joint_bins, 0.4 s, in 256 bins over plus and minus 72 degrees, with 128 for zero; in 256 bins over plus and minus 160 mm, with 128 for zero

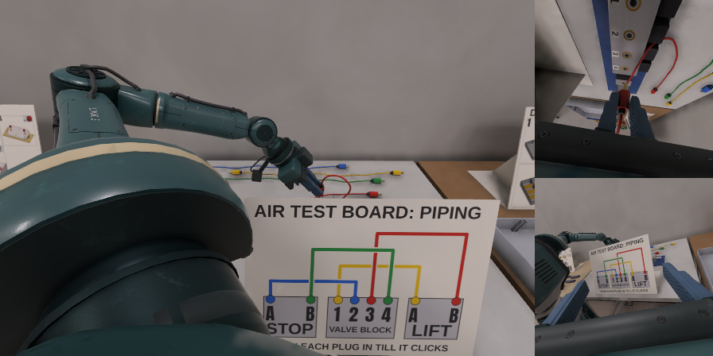R joints -1 50 31 111 -45 86 -44, 352 -298 335, 20 98 -10, 96 -21 -16, 110. L joints 38 95 -58 114 108 -31 -35, 432 366 139, 53 -42 -74, 65 75 4, 17. Torso joints 505. Base. Head 55 40. Camera 78 70 543, 43 63 -64, 82 -57 0

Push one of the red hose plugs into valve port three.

128 128 128 128 128 128 128 255 127 127 127 129 125 130 130 0 128 128 128 128 128 128
